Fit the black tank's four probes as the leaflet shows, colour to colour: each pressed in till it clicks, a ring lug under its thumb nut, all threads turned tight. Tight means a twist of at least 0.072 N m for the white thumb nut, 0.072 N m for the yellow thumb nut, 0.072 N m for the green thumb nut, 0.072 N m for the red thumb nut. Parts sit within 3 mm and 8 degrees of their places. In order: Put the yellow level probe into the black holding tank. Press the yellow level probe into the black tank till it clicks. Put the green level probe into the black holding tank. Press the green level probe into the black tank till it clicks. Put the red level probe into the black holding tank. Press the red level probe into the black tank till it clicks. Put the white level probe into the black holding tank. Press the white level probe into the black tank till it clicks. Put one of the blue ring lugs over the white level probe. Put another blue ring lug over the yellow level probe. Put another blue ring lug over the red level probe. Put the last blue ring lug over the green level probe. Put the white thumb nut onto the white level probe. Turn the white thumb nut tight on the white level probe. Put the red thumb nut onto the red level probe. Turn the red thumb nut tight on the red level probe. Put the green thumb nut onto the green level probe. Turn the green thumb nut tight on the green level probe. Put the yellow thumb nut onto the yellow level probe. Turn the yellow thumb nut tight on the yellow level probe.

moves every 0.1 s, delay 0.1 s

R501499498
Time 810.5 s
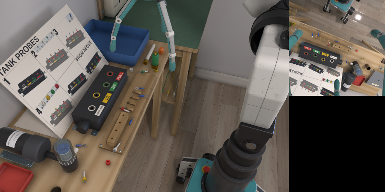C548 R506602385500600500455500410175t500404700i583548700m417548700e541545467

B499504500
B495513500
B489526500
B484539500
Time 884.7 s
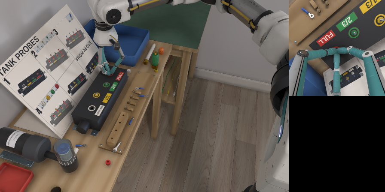C548 R469669436500600500400500493000t500494699i505503700m494504700e560590452

R501496499
hold
hold
R501491499t500510497i485491494m514492494
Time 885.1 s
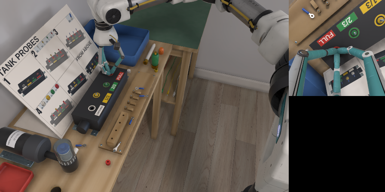C548 R469669436500600500400500493000t500494699i505503700m494504700e560588452

R501486499t500503499i495497498m505497498
R500479499t500499500i500500499m499500500
R501477498t500497500i502502500m496502501
R500484498t500491501i508505500m492504501
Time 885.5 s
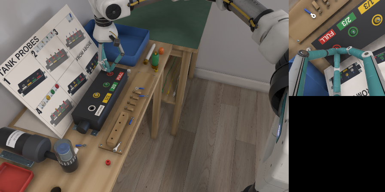C548 R469664436500600500400500493001t500493699i505503699m494504699e560587452

Rt500488501i511506500m490506500
hold
hold
hold
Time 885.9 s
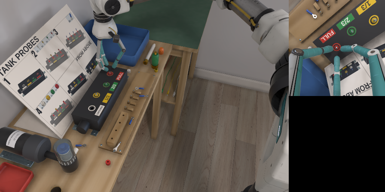C548 R469662436500600500400500493024t500481700i516509699m484510699e560586452

hold
R502499490501489499500t500501500i499500500m500499500
R503500479501477499500
R505501466502463499500
R506501457502453498500e490500495
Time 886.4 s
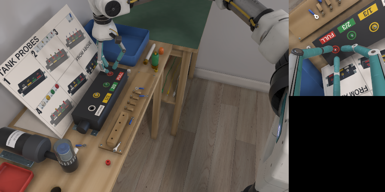C548 R470662431501600501404501473023t500482700i515509699m484509699e559586451

R506501451502447498500e487499493
R506501448502444497500e484498491
R507502448501443496500e484500491
R507502448501442496500e481500489
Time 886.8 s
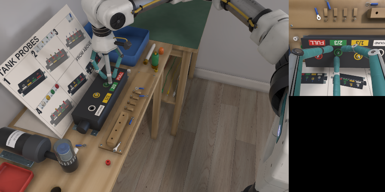C548 R471663415502600504437505423023t500482700i515509699m484509699e554585449

R507502448501442495500
R507501447501441495500
R507502447501442495500
R507502448500442494500e476502483
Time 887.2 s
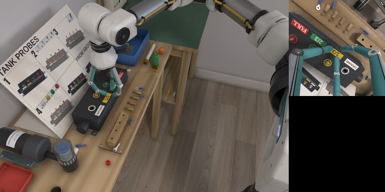C548 R474664399504600507498508400023t500482700i515509699m484509699e547585444

R507502448500442493500e475500481
R507502448500442493500e474500479
R507502448500442493500e474501478
R507502448499442492500
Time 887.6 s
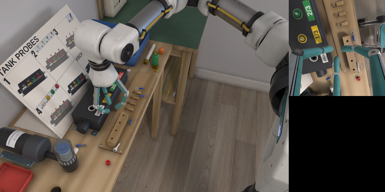C548 R476665382505599511559505420023t500482700i515509699m484509699e538585437

R507502448499442492500
R507502448499443491500
R507502450499445492500
R507501453498448492500e476503472
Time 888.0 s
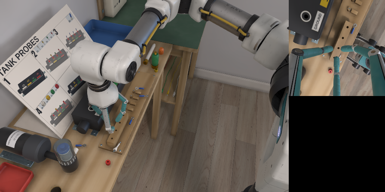C548 R478665366507599514596497472023t500482700i515509699m484509699e529587428

R506501461498457493500
R505500470499467494500
R503500481499480496500
R502500490500490498500
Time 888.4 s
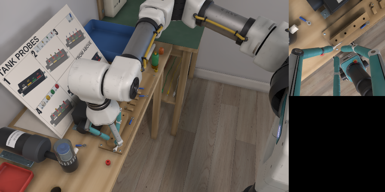C548 R479666356508598516599490513023t500482700i515509699m484509699e523587421

hold
hold
hold
Rt500498500i480488492m499501500
hold
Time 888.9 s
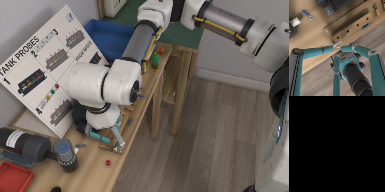C548 R479666355508598516598489516023t500482700i515509699m484509699e523587421

Ri480488491
Ri481489489
Ri482489488
Ri482490487
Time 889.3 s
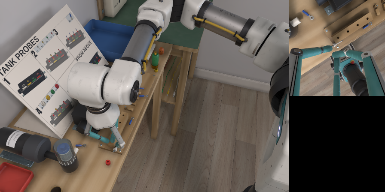C548 R479666355508598516598489516023t500480700i487493686m483510700e523587421

Ri484491486
Ri488493488
Ri493495490
Ri496498492
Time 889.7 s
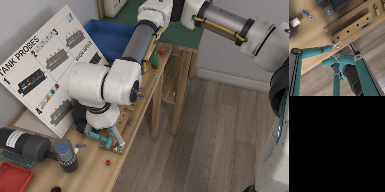C548 R479666355508598516598489516038t500480700i468482670m483510700e523587421

Ri497499492
Ri498499492
Ri498499492
Ri498499492
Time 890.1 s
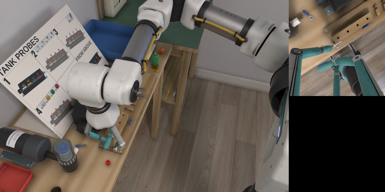C548 R479666355508598516598489516041t500480700i464479659m483510700e523587421

R500506500500497500500i499499498
R500519503499493499500i500499498
R500531505499491499500i500500498
R501536505499493499500i500500498
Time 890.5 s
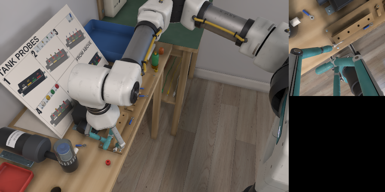C548 R479669355508598516597489520042t500480700i463478654m483510700e523590421

R501532503i500500498
R502525501500498500500i499500498
R501517500
Ri499500498
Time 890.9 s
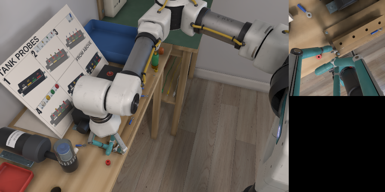C548 R479680357508599515596488525042t500480700i462478651m483510700e523596422

R501504499i500500498
hold
Rt500499500i500500498
Ri500499498
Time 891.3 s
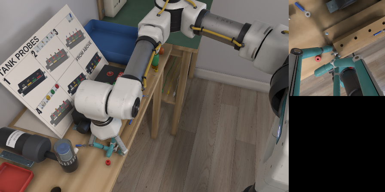C548 R480681357508599515596489525043t500480699i462478648m483510700e523597422

Rt500501500i500499498m502499501
Rt500502501i500500498
Ri500500498
Ri500500498m503498500
Ri500500498m504498500
Ri500500498
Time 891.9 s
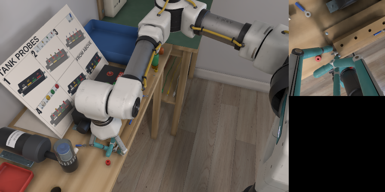C548 R479681357507599515596489526040t500482700i462478645m486508700e523597422

Ri499500498m504498499
Ri499500498
Ri500500498
Ri500500498
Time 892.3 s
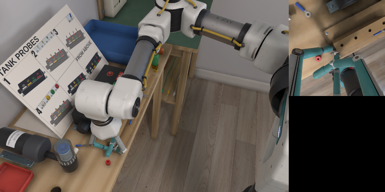C548 R479681357507599515596489526037t500482700i461478643m490506700e523597422

Ri500500498
Ri500500498
Ri500500498
Ri500500498
Ri500500498
Ri500500498
R501499499i500500498
Ri500500498
Ri500500498
Ri500500498
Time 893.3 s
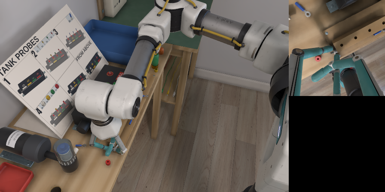C548 R480681357508599515596489526037t500482700i461478636m490506699e523597422

Ri500500498
R500499499t500501500i500500498
Ri500500498
Rt500504500i500500498
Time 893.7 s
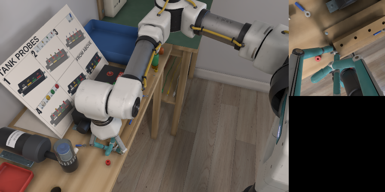C548 R480681357508599515596488525036t500483700i461478634m490506699e523597422

Ri500500498
Rt500504499i500500498
Rt500506499i500500498
Rt500506498i500500498m501499500
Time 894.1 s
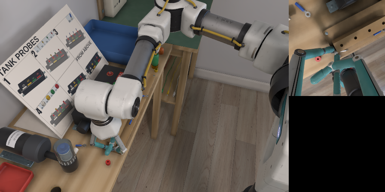C548 R480681357508599515596488525034t500487700i461478631m490506700e523597422

Rt500506498i500500498m501498500
Ri500500498m502496500
Ri500500498m503494499
Rt500502500i500500498m503494498
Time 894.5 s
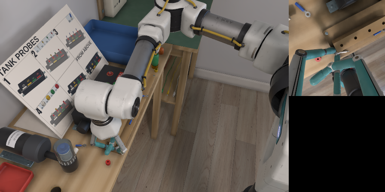C548 R480681357508599515596488525032t500490699i461478629m489507701e523597422

Rt500501500i500500498m503495498
Rt500500501i500500498
hold
hold
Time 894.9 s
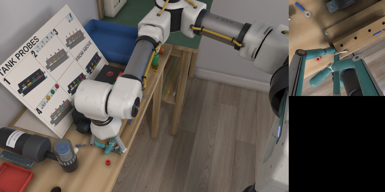C548 R480681357508599515596488525033t500488700i461478627m489506700e523597422

hold
R500496499
R500493498
R500487498e501491501
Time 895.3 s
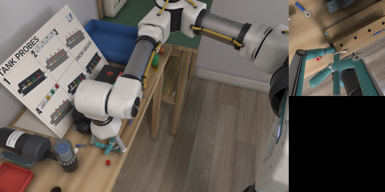C548 R479680357508599515596488525033t500488701i461478627m489505700e523596422

R500483497e500488499
R500480497
R500480497
R500485498
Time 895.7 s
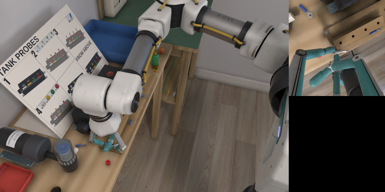C548 R479675356508599515596489526033t500488701i461478627m489505700e523592422

hold
hold
R500498499
hold
hold
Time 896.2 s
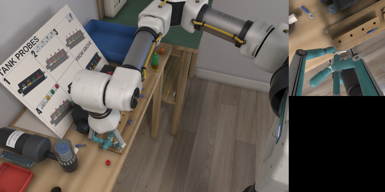C548 R479673356508599515596488525033t500488701i461478627m489505700e523591422

R498486503
R495473508499500501500
R490460516498501504500
R488455521497502507500
R487463524494504513500
